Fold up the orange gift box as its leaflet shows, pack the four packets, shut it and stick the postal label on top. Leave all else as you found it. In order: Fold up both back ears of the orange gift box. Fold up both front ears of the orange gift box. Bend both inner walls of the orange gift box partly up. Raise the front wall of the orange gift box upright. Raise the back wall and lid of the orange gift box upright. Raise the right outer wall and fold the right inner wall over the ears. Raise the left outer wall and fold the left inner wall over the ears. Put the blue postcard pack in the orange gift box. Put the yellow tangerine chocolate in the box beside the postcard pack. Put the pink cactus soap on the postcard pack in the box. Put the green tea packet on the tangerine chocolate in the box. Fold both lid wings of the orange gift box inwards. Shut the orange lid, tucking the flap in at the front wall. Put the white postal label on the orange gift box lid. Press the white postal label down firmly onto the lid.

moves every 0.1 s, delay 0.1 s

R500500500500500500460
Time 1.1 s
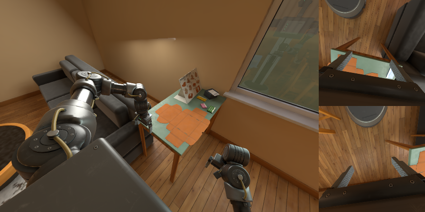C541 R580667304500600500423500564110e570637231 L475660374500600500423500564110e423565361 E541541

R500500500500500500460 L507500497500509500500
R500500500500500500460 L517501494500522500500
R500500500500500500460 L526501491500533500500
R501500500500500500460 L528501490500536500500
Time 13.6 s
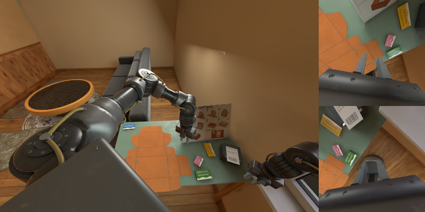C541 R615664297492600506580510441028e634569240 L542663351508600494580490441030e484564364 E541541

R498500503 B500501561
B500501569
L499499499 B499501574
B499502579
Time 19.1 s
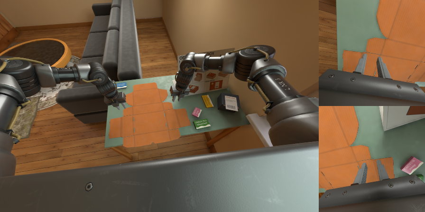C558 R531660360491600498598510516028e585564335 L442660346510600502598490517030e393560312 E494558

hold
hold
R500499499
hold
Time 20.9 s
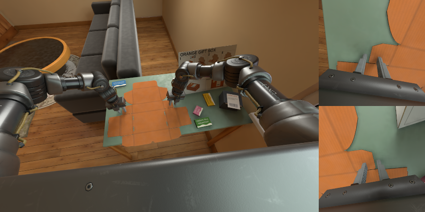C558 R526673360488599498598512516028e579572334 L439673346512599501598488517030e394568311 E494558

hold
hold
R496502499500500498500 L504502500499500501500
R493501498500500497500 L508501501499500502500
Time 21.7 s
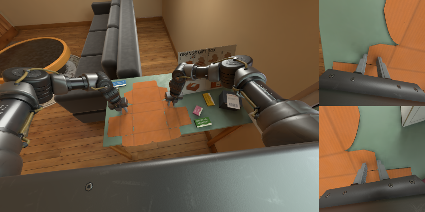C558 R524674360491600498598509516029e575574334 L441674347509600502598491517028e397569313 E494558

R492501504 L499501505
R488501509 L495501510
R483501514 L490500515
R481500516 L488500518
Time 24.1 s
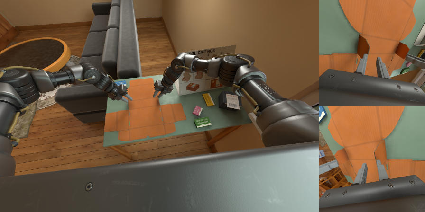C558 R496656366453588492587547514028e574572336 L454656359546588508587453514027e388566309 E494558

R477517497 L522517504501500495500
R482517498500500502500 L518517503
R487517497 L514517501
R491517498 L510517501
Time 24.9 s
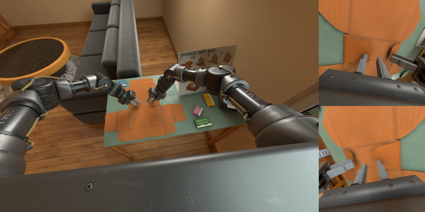C558 R485669363449586492585551514028e563582332 L465669360551586508584448514027e397577310 E494558

hold
hold
R504477496501500494500 L497476495499500506500
R511455490502500488500 L493455487498500512500
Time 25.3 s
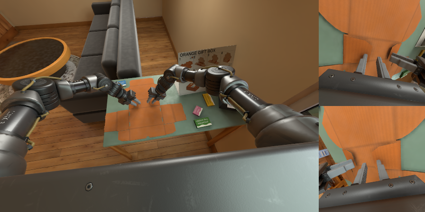C558 R485669363450586492585551514028e563582331 L465669359551586508585449514027e397577310 E494558

R524454475503500483500 L485454469498500517500e486455506
R537475458503500481500e523473507 L478475448497500519500
R545492450502500483500e527485503 L472492439497500518500
R548501450502500486500 L470501438497500514500
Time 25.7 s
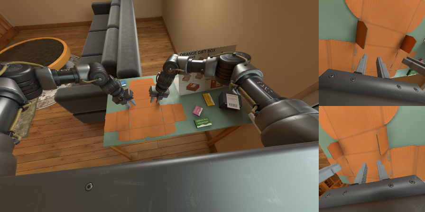C558 R496654352470595496594530515028e570570336 L458654345530595506594470516027e392563312 E494558

R550508451501500489500 L469509438497500511500
R549511452501500491500 L469510439498501508500
R549512451500500492500 L469512439498501508500
R547512453500500493500 L470511442498500507500e482506484
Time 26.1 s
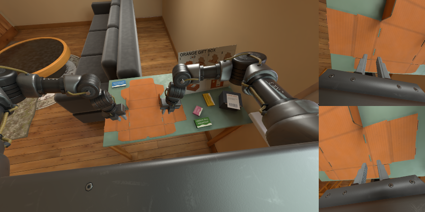C558 R515657332484599498597516516028e582570334 L446657321516599503597484516027e383562306 E494558

R533508467500500495500 L480508459499500505500e489504490
R519505483500499497500 L489504478
R506502495 L497502493499500501500
R502501499499500499500
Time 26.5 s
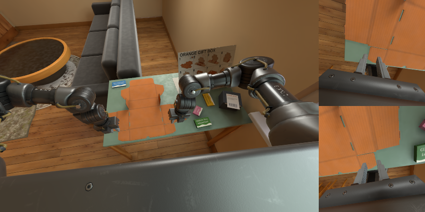C558 R527660321490599499598510516028e590573332 L439660307510599502598490516027e377564301 E494558

R500500500
L500500500
hold
hold
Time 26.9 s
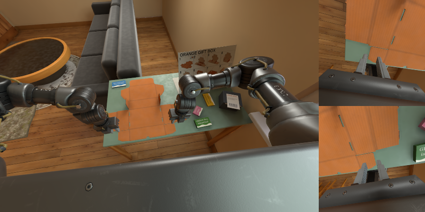C558 R527660321490600498598510516028e590573332 L439660306509600501598490516027e377564301 E494558

R499512499 L502512499
R498524498501500500500 L503524499
R498532498 L504532499
R497529499 L503529500
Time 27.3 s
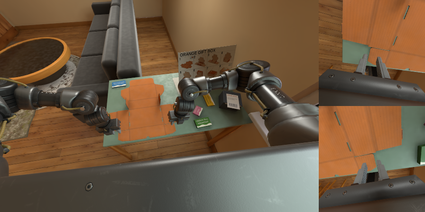C558 R526666320491600499598510516028e589576331 L439666306509600501598490516027e378568301 E494558

R498522499 L502522499
R499513499 L501513499
R496505499 L503505500
R494501499 L506501501
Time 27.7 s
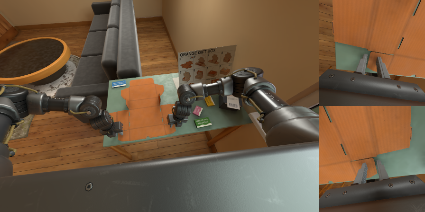C558 R526674320491600499598509516028e589582329 L440674306509600501598490516027e380574300 E494558

R493501499 L507501501
R495501499 L505501501
hold
R496500499 L503500501
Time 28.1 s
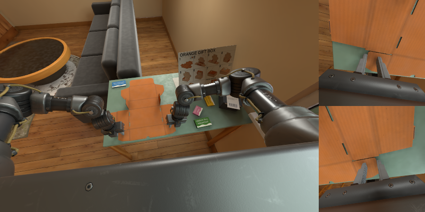C558 R524674320492600499598509516029e586583329 L442674306509600501598491516028e382575301 E494558

R496498499 L503498501
R496495499 L503495501
R496492500e499492503 L504492501
R496489499 L505489501
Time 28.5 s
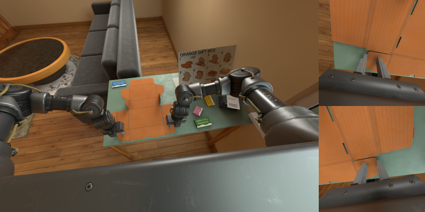C558 R524673320492600499598508516029e586582329 L442673306508600501598492516028e382575301 E494558

R495487499499499503500 L506487501501500497500
R493485499499499505500 L508484501501500495500
R490483498499500507500 L510482502501500493500e488490495
R487481498499500509500 L512481502502500491500e486489493
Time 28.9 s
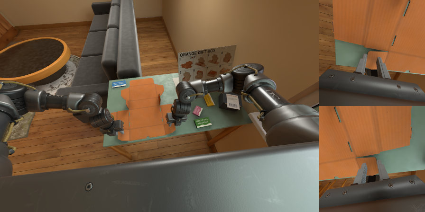C558 R523668320489599498598511517029e587579331 L443668306511599502598489516028e381572301 E494558

R484481497498500511500 L515482503502500489500
R481482497498500512500 L519483503502500488500
R478485496498500512500 L522484504502500487500
R476488496498500513500 L524488504502500487500
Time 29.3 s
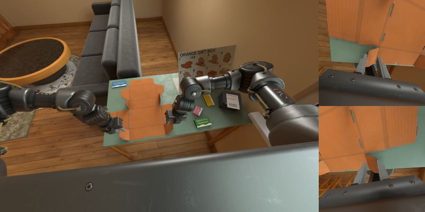C558 R518660319477597497596524516029e592576331 L447660308523597504596476516028e376568299 E494558

R475492496497500513500 L526492504502500487500
R474496496497500513500 L526496504501500487500
R474501496497500513500 L526500504501500487500
R474505496498500513500 L526505504502500487500
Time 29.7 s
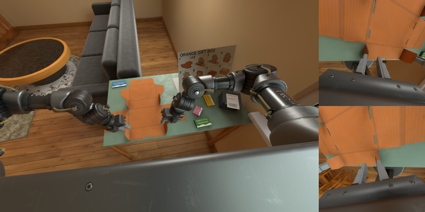C558 R509656318461592494591539515028e595578329 L457656309539592507591461515027e373569296 E494558

R475511496499500510500 L525511504502500489500
R477517496499500507500 L523516504501500493500
R478516497 L522515505
R482517497 L519517503500500498500e515514507
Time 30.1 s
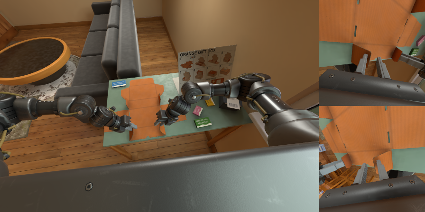C558 R499660316450586492585550514028e595585326 L467660310550586508585450514027e374576293 E494558

R487517497500500501500 L514518501e512513505
R490517498 L510517501e510512503
R494515499 L506515501
R496512499 L504512501
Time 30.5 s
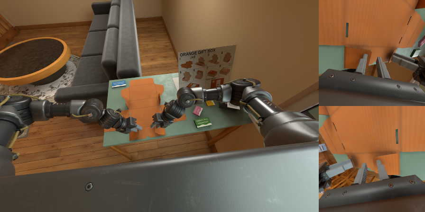C558 R494667315449586492585551514028e590591324 L472666311551586508585449514027e379582296 E494558

R498507499
L501502500
hold
hold
R503476505501500494500e490476515 L495476504499500506500
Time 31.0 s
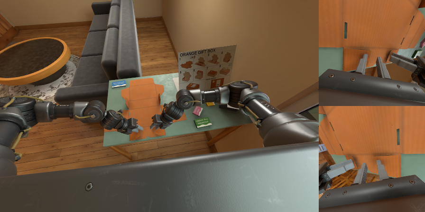C558 R493669315449586492585551514028e589593324 L473669311551586508585449514027e381584296 E494558

R508454514502500487500e479452528 L488454511498500513503
R516455536504500482500e473442530 L473455528498500518500
R526476551503500480520e475451522 L459476540497500520518
R535492550502500482500 L451492537497499518500
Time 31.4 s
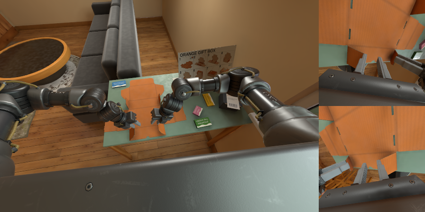C558 R496657321462592494591539516028e582579332 L468657316538592507591461515030e384571304 E494558

R540500538502500486539 L450501523497500514524
R543505525502500489500 L451506510498500511500
R542507518502500491540 L455507503499500509525
R540508515502500493529 L457508501499500508500e486494491
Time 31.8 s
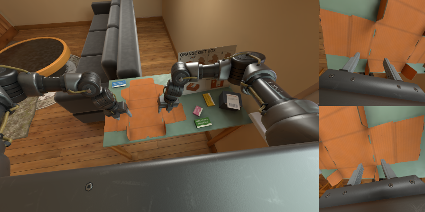C558 R511655337482598497597519517058e582569334 L448655326519598503597481516068e383561306 E494558

R539508515501500493534 L457508502499500507525e487494491
R540508516501501493500 L457508503499500507500e488496491
R538507515501501493509 L460508502499500507509e488496491
R527505509 L472506500499500505500
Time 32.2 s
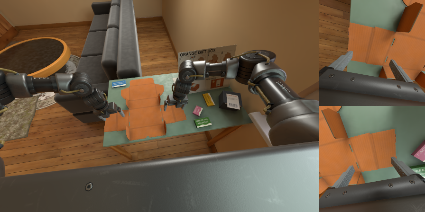C558 R527658343491600499598509516107e589567333 L431658327509600502598491516107e377559302 E494558

R514503505501500498500 L486502500
L495500500
R501501501500500499500 L498500500
R500500500
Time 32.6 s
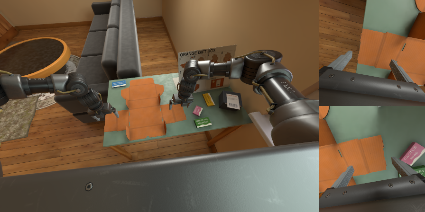C558 R535660346495600500599505516110e592567333 L423660328505600501599495516110e375559300 E494558

hold
hold
hold
hold
R498512500 L502512501
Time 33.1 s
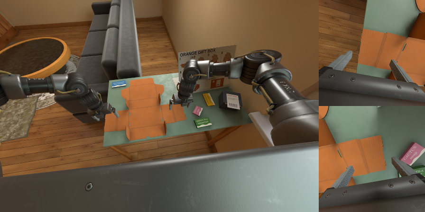C558 R535660346496600500599504516110e592567333 L423660328505600501599495516110e375559300 E494558

R497524500 L503524502
R497532500 L503532501
R497529501500500501500 L503529502
R498522499 L502521501
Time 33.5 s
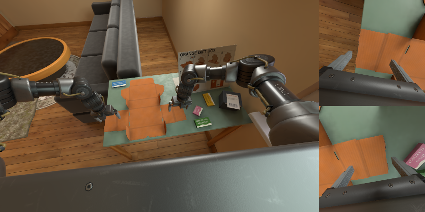C558 R534668346496600499599504516110e589572332 L424668328505600500599495516110e378564301 E494558

R499512499 L502511500
R497504499 L504504500
R495501499 L506501500
R494501499 L505501501
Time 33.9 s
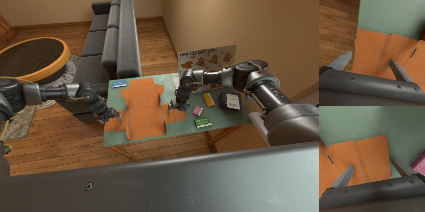C558 R533674346495600499599505516110e588576331 L425674328504600501599496516110e380568302 E494558

L502502501
R496501500 L502502501
R496501499 L503501501500500500500
R495501499
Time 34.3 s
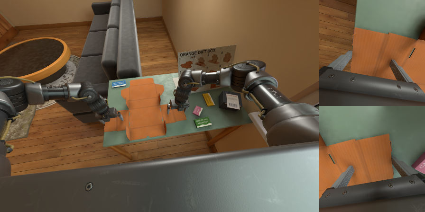C558 R532674346496600500599504516110e586576332 L426674329504600501599496516110e381569303 E494558

R495500499
R495498499 L504498501
R495495499 L504495501
R495491499 L504491501
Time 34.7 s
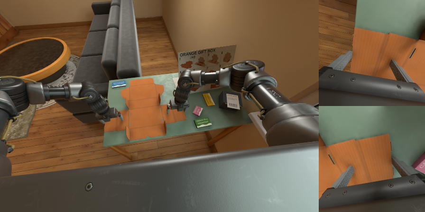C558 R532674346497600500599503516110e586576332 L426674328503600500599497516110e381569303 E494558

R495488499 L505488501
R493486499 L507486501
R491484499 L509484502
R488482498 L512482502
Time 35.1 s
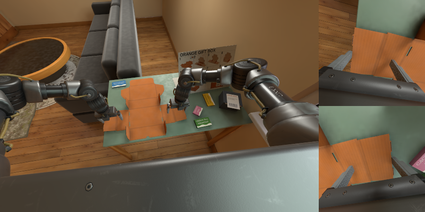C558 R532670346497600500599503516110e587574332 L426670328503600500599497516110e381566303 E494558

R486480497 L515480503
R482480497e491487505 L518481503
R479482496 L522482504
R475484496 L525484504
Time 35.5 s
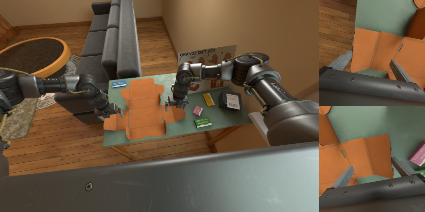C558 R528663345497600500599503516110e584570334 L430663329502600500599498517110e382562305 E494558

R474488496 L527487505
R472491495e480491505 L528491505e515495510
R474495496e480489504 L526495504e514497510
R482498497e487492503 L517499503e509499505
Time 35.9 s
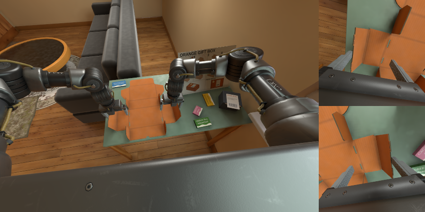C558 R519656344497600500599503516110e576565337 L439656331502600500599498517110e388559310 E494558

hold
hold
hold
R512505502 L489505499
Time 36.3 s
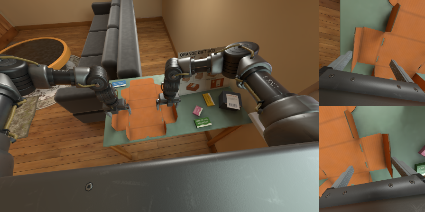C558 R515655343496600500599504516110e573563337 L443656331503600500599497516110e391558312 E494558

R523510504 L477510497
R530516505 L469516496
R527516505 L473516496
R516494503 L485493498
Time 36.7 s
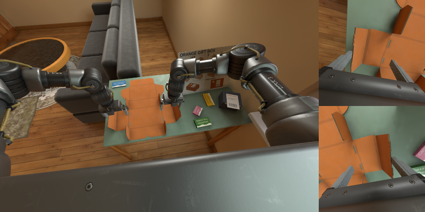C558 R522658345496600500599503516110e579564337 L435658331503600501599497516110e385559309 E494558

R500468500499502501497 L499468498500497499494
R482465493500514500500e487474506 L511467486500486500500
R471482485500528499493e471485506 L518485471499473501488
R463494483499535498500e458489506 L521499463499465501500
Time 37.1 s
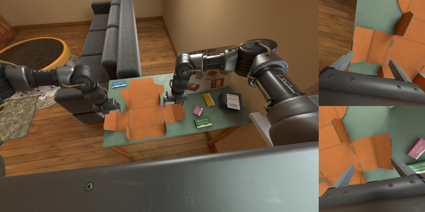C558 R523651344496600500599504510107e582559336 L433651328503600501597496523104e381555305 E494558

R461497484499537498500e456492504 L521501464499463502495e515506510
R461498486499537498500e455493501 L521502467499463501500e519500513
R461500486498537499500e457497499 L521501471499463501496e524495515
R459507490497537502500e463508497 L520502476500463501500e523500514
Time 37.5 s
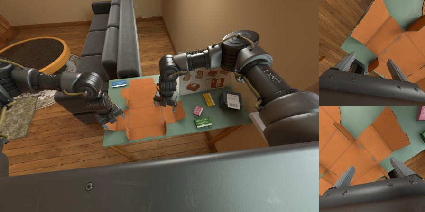C558 R509649337498600500592502460103e565555338 L442650313501600501574498567092e387556309 E494558

R456513494497537504500 L518502483501463500500e522505511
R454519499496536506500 L517504490502463499500e520507509
R453521502496536507500 L516504494502463499496e521506509
R452522503496536507500 L516504495503463499500e528497512
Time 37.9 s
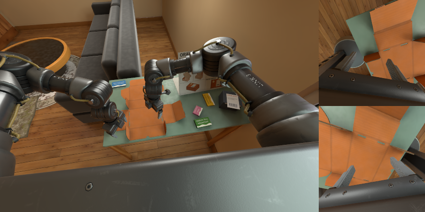C558 R491653335494600497561502421103e551561336 L450651306500600503532497595088e395557314 E494558

R455520502496534507500 L515503495503466500500e528495513
R468514502497524505500 L511502497502476500500e520496509
R484508502499513503500 L506501499501487500500
hold
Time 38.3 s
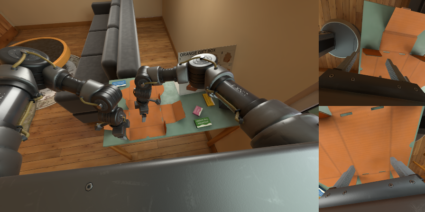C558 R474661336484599496520500402103e541571332 L455653305499600507488493599084e405557318 E494558

R498501500
R500499500
hold
hold
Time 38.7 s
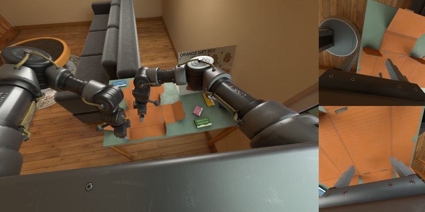C558 R472662336483599497516500401103e541572331 L456653305498600507484493598084e406557319 E494558

hold
R501521501 L500514500500499499500
R501539501 L500527501
R501541500 L498532505
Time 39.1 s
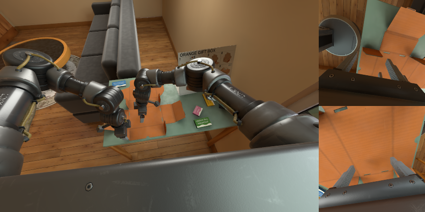C558 R473667336483599497517500401103e540574331 L456656305499600507483493598084e405558319 E494558

R500526501 L497525511
R500513500 L498512511
L499499509
L499490510
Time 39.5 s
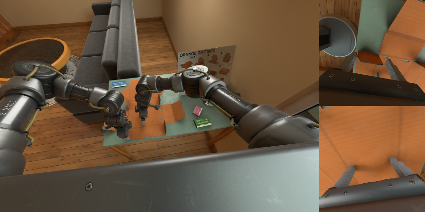C558 R472674337483598497517500401103e538580329 L455664309499600507483493598084e403567317 E494558

L498488512
L497487515
L496488517
L496489521
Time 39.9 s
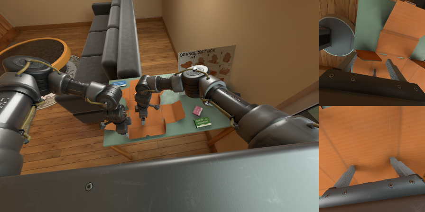C558 R472674337483599497517500401103e538580329 L454659312499600506483494598085e402563317 E494558

L496490524
L496493526
L495496526e499489501
L495499526e500491501
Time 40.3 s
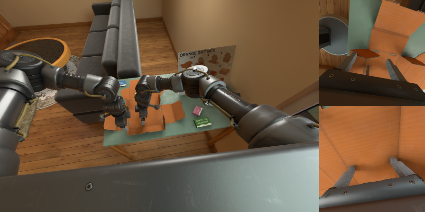C558 R472674337483599497517500401103e538580329 L453655319499600505483495598085e400558317 E494558

L495501526e499496500
L495505525
L495507523
L496510521
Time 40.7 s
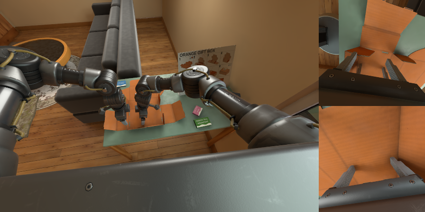C558 R472674337483599497517500401103e538580329 L452654328499600505483495598084e400555317 E494558

R501507500500500501500 L496512519501500500500
R502493500500500503500 L497513512498500500500
R502474500499500504493 L498513505495500499500
R501454501 L499511500496500500500
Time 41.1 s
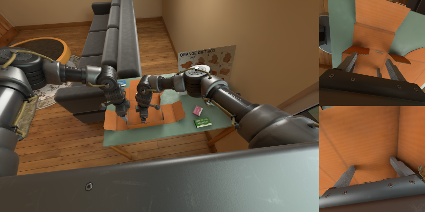C558 R473672336481598497517500401103e541580329 L451656334500600502483498599084e401556317 E494558

R501445497500500501467e512467513 L500509497499500500500
R503456481e510474510
R506473465500500500461e510487506
R507492456
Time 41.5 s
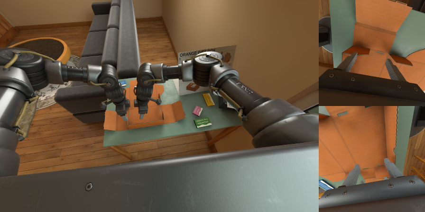C558 R474653332479598497516501401063e546569334 L451656334501600499483501599083e401556317 E494558

R507505458
R504518472
R502525488499500499484
R500522498
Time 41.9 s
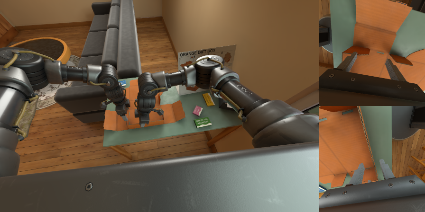C558 R476656318479598497516501401038e548572333 L451656334501600499483501599083e401556317 E494558

R500515501500500500468
R500507501
R500503501
hold
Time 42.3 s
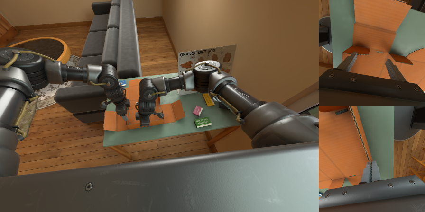C558 R477661318479598497517500401003e548577332 L451657334501600499483501599083e401556317 E494558

R499501502
R499503502
R499505502
R499507502
R499508502
R499509502
